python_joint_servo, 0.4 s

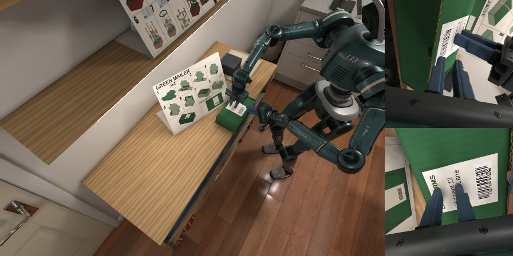R joints 88 2 -103 53 96 -78 3, 564 -5 933, 2 0 -100, -74 67 -1, 20. L joints 59 50 -87 112 28 -17 -46, 492 45 949, 54 -73 -42, 33 -28 90, 13. Torso joints 439. Base. Camera 875 707 1863, -6 -53 -85, -99 11 0
right.servo_j([1.537, 0.034, -1.800, 0.928, 1.671, -1.358, 0.050])
right.gripper.move(0.020)
left.servo_j([1.031, 0.864, -1.516, 1.947, 0.497, -0.300, -0.805])
left.gripper.move(0.013)
torso.move(0.439)
base.move(0.000, 0.000, 0.000)

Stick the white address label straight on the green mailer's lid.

right.servo_j([1.531, 0.034, -1.802, 0.921, 1.669, -1.353, 0.044])
left.servo_j([1.030, 0.896, -1.516, 1.978, 0.497, -0.299, -0.804])
